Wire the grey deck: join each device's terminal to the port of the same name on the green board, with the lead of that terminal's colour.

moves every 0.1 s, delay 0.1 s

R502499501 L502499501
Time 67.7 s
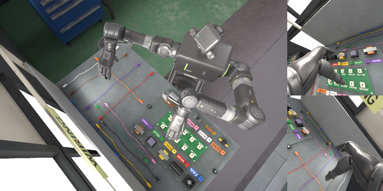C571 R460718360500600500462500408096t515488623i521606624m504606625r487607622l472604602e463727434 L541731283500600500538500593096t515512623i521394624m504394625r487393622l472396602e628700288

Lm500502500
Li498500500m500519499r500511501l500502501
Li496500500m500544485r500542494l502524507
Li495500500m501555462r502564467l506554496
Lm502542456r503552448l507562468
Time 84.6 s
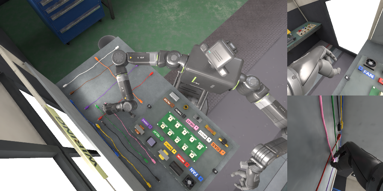C571 R439793329448561559425500434002t515534625i516559627m506543574r490540566l478540559e468737391 L619745217467594492478500597015t515474625i515432626m506457574r490460566l479461559e700728274

Rt502517494i503482493m500500497r500500497l501500497
Rt502519493i503480492m500500497
R502500501t502519493i504480492m500500497r500500497
Rt502516494i504482493m500500497r500500497l500500498
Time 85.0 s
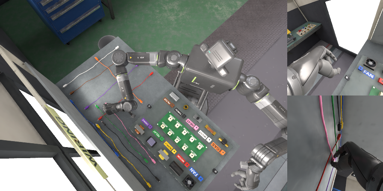C571 R439794329448561559425500434000t515535624i516558626m506544571r490540563l479540556e468737391 L619745217467594492478500597015t515474625i515432626m506457574r490460566l479461559e700728274

Rt502514496i503484494m500500497l500500498
R503502500t502515495i501481493m500500497r500500497l500501498
Rt503516494i501480491m500500497l501501498
Rt503518493i502479491m500500497r500501497l500501498
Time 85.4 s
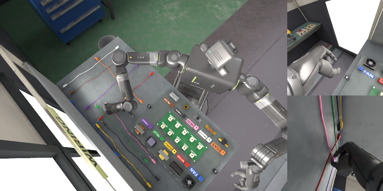C571 R439793329448561559424499435000t515535624i517558626m506544568r490540560l479540554e468737391 L619745217467594492478500597015t515474625i515432626m506457574r490460566l479461559e700728274

Rm500500497l500501498
R502498501m500500497r500501498
hold
Rt503516495i503483494m500501498r500501498l500501499
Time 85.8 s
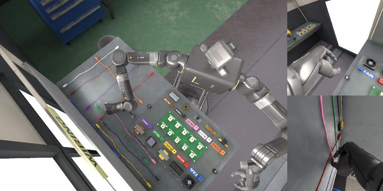C571 R439793329448561559425500434000t515535624i516557626m507544564r490541558l478541552e468737391 L619745217467594492478500597015t515474625i515432626m506457574r490460566l479461559e700728274

Rt503510497i502488496
Rt502509498i501490497
Rr499501499
R501496500
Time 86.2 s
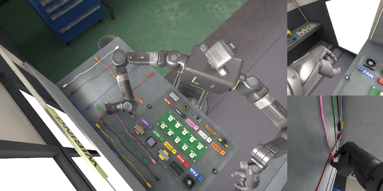C571 R439793329448562559425500434002t516534624i516557626m507545563r490542556l478542551e468737391 L619744217467594492478500597015t515474625i515432626m506457574r490460566l479461559e700728274

R501492500
R503481498499500499500
R506464495496500496500
R510452490491501492500
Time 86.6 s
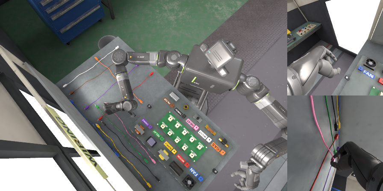C571 R440788328449563559425500434002t516534625i516558626m507545563r490543556l478542551e468736391 L619745217467594492478500597015t515474625i515432626m506457574r490460566l479461559e700728274

R514449486484501486500
R516454484479501482500t502512496i502488496
R516458483477501480500t502510497i502490497
R515462484477501480500
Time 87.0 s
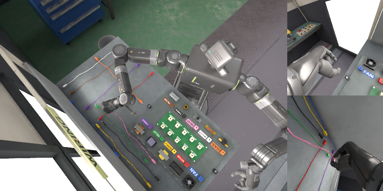C571 R445770322464584542424500435002t516535625i516558626m507545562r490543556l478542551e469732396 L619744217467594492478500597015t515474625i515432626m506457574r490460566l479461559e700728274

R515463484477501480500t501509497
R516464484477501480500
R516464484477502480500
R516462483476502480500
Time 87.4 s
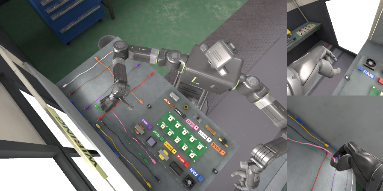C571 R452756314491599511423500436002t516534624i516558626m507545562r490543556l478542551e470729400 L619744217467594492478500597015t515474625i515432626m506457574r490460566l479461559e700728274

R516459483476501480500
R517456483477501481500
R518451482478501482500
R519447481479501483500
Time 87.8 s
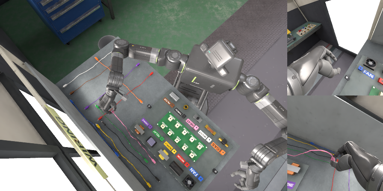C571 R459739305518596478422500438002t516534624i516558626m507545562r490543556l478542551e470728403 L619744217467594492478500597015t515474625i515432626m506457574r490460566l479461559e700728274

R518444482482501486500e497493487
R516444484486501489500e497489482
R515444486489500492500e497486475
R513449488493500494500e498486472 Le495500496
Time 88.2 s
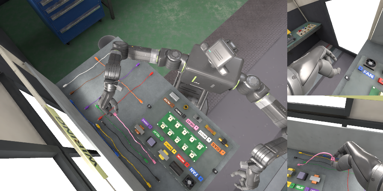C571 R466716297534583456421500439002t516534624i516558626m507545562r490543556l478542551e469725398 L619744217467594492478500598015t515474625i515432626m506457574r490460566l479461559e700728274

R510455490496500497500
R508464493498500499500
R506471496
R505477498
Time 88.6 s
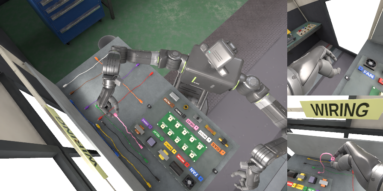C571 R470699292538579452421500439002t516534624i516558626m507545562r490543556l478542551e469718387 L619745217467594492478500597015t515474625i515432626m506457574r490460566l479461559e700728274

R504481498
R504483498
R504484498
R504484499
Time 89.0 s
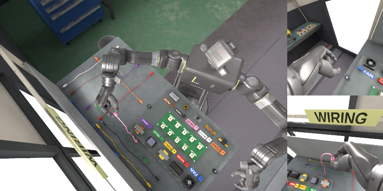C571 R471691291538579452421500439002t516534624i516558626m507545562r490543556l478542551e469714381 L619744217467594492478500597015t515474625i515432626m506457574r490460566l479461559e700728274

R503486499
R503486499
R503486499
R504486499
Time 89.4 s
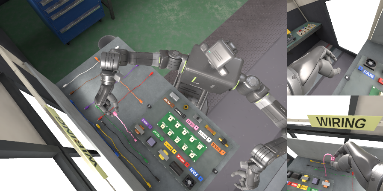C571 R471685291538579452421500439002t516534624i516558626m507545562r490543556l478542551e470711377 L619745217467594492478500597015t515474625i515432626m506457574r490460566l479461559e700728274

R504486499
R503485499
R503483499
R503480499e506486492
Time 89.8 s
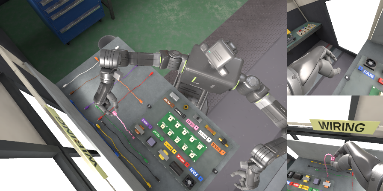C571 R472680290538579452421500439002t516534624i516558626m507545562r490543556l478542551e472707374 L619745217467594492478500597015t515474625i515432626m506457574r490460566l479461559e700728274

R504477499
R504472499
R504466498
R504461498
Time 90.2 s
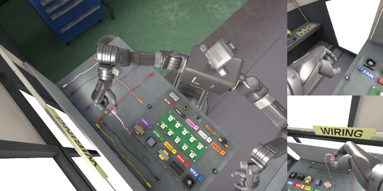C571 R472670289538579452421500438002t516534624i516558626m507545563r490543556l478542551e475700370 L619744217467594492478500597015t515474625i515432626m506457574r490460566l479461559e700728274

R504456499
R504453499
R504452499499501500500t501510497i501489496
R503459500t502512496i502487495
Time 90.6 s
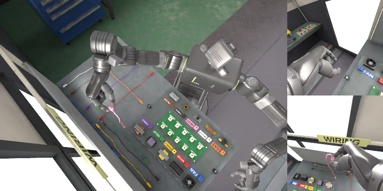C571 R473652288538579452421500438002t516534624i516558626m507545562r490543556l478542551e485686362 L619744217467594492478500597015t515474625i515432626m506457574r490460566l479461559e700728274

R502472501t502514496i502485495
R501485501t502516495i503484494
Rt502514496i502486495
Rt501509497i501490496r500501500
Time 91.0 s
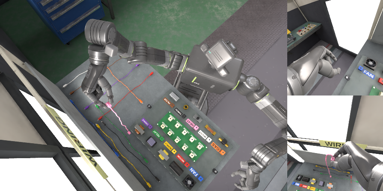C571 R473642288538579451421500439001t516535624i516557626m507545562r490543556l478542551e498672358 L619745217467594492478500597015t515474625i515432626m506457574r490460566l479461559e700728274

hold
Ri501490497
hold
hold
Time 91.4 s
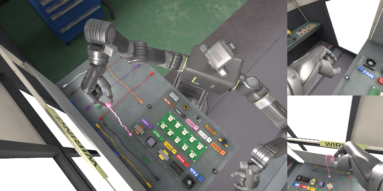C571 R473642288538579451421500439002t516534624i516557626m507545562r490543556l478542551e498672358 L619744217467594492478500597015t515474625i515432626m506457574r490460566l479461559e700728274

R504500502
R504501502
hold
hold
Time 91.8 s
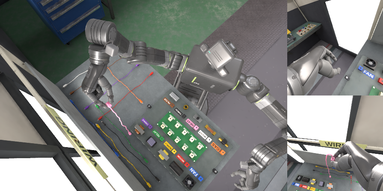C571 R473642288537579451421500439002t516534624i516557626m507545562r490543556l478542551e498672358 L619744217467594492478500597015t515474625i515432626m506457574r490460566l479461559e700728274

hold
hold
hold
hold
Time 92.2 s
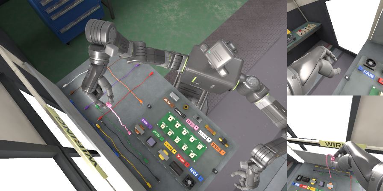C571 R473642288538579451421500439002t516534624i516557626m507545562r490543556l478542551e497673358 L619745217467594492478500597015t515474625i515432626m506457574r490460566l479461559e700728274

hold
hold
hold
hold
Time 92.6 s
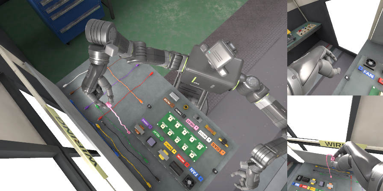C571 R473642288538579451421500439002t516534624i516557626m507545562r490543556l478542551e497673358 L619745217467594492478500597015t515474625i515432626m506457574r490460566l479461559e700728274

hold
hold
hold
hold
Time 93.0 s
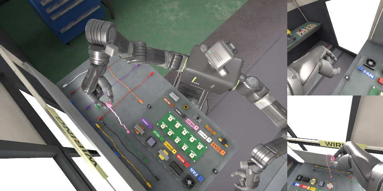C571 R473642288538579451421500439002t516534624i516557626m507545562r490543556l478542551e497673358 L619745217467594492478500597015t515474625i515432626m506457574r490460566l479461559e700728274

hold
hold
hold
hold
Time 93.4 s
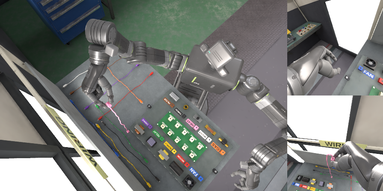C571 R473642288538579451421500439002t516534624i516557626m507545562r490543556l478542551e497673358 L619744217467594492478500597015t515474625i515432626m506457574r490460566l479461559e700728274

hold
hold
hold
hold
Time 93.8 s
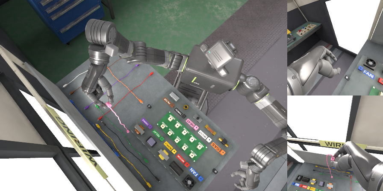C571 R473642288538579451421500439002t516534624i516557626m507545562r490543556l478542551e497673358 L619744217467594492478500597015t515474625i515432626m506457574r490460566l479461559e700728274

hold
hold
Rt500509497
hold
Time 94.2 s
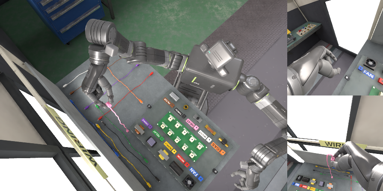C571 R473642288538579451421500439002t516534624i516557626m507545562r490543556l478542551e497673358 L619745217467594492478500597015t515474625i515432626m506457574r490460566l479461559e700728274

hold
hold
hold
hold
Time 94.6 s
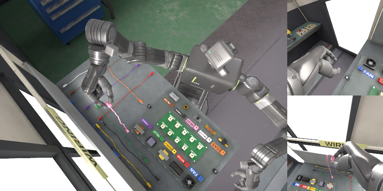C571 R473642288538579451421500439002t515534624i516557626m507545562r490543556l478542551e497673358 L619745217467594492478500597015t515474625i515432626m506457574r490460566l479461559e700728274

hold
L499496502
L494492504500502501500
L478489510500505502500
L461490517499509503500
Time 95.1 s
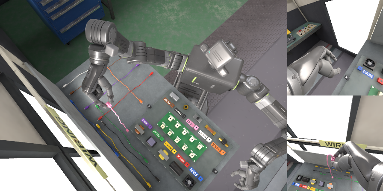C571 R474642288537579451421500439002t515534624i516557626m507545562r490543556l478542551e497673358 L618743218466594492479500598015t515474625i515432626m506457574r490460566l479461559e699727273

L448491522499511504500
L443493524500513504500
L441495524500513504500
L441497524500513505500e458499483
